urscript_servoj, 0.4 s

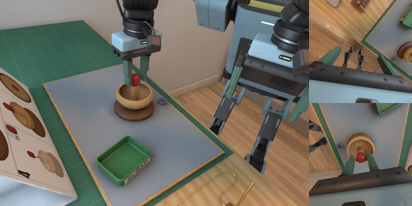R joints -11 136 36 105 119 -69 151, 500 -307 114, 1 0 -100, 93 -37 1, 36. L joints 136 9 -87 82 -75 97 -106, 502 -10 176, 0 0 -100, 0 -100 0, 110. Torso joints 365. Base. Camera 908 -41 426, -70 -35 -63, -51 86 9
servoj([-0.1938, 2.3740, 0.6288, 1.8328, 2.0842, -1.2017, 2.6300]) # right
rq_move(172) # right
servoj([2.3744, 0.1569, -1.5235, 1.4302, -1.3084, 1.6964, -1.8438]) # left
rq_move(0) # left
set_torso([0.365])
set_base([0.000, 0.000, 0.0000])

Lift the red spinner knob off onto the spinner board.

servoj([-0.1946, 2.3731, 0.6302, 1.8332, 2.0826, -1.2024, 2.6222]) # right
rq_move(248) # right
